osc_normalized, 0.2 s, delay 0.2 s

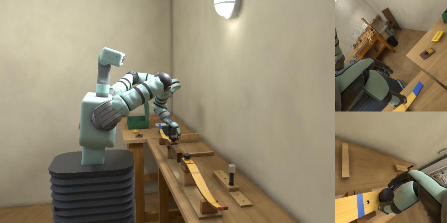R 413 56 138, -1 -1 -100, 63 -78 0, 41, tips 13 12 105, 17 66 105, 4 66 105. L 409 476 218, 1 0 -100, 100 -1 1, 58, tips 13 -4 105, 17 -74 105, 3 -75 106. Base. Camera 88 -1505 583, 18 97 -18, 98 -19 -1

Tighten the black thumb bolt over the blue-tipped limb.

[-0.006, 0.006, 0.000, 0.007, -0.003, 0.681, -0.02, 0.000, 0.000, 0.000, 0.000, 0.000, 0.000, 0.000, 0.000, 0.000, 0.000, 0.000, 0.000, 0.000, 0.000, 0.000, -0.45, 0.000, 0.000, 0.000, 0.000, 0.000, 0.000, 0.000, 0.000, 0.000, 0.000, 0.000, 0.000]
